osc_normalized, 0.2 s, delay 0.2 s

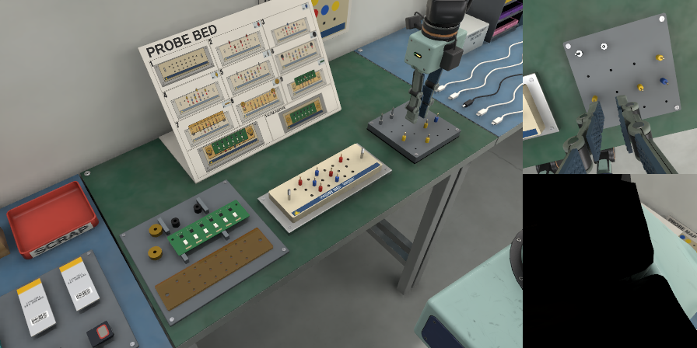R 469 -236 93, -1 1 -100, 6 -100 -1, 20. Base. Camera -8 411 690, 61 -32 -72, -51 -86 -5

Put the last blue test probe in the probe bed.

[0.015, -0.157, -0.072, 0.000, 0.000, 0.000, 0.72, 0.000, 0.000, 0.000]
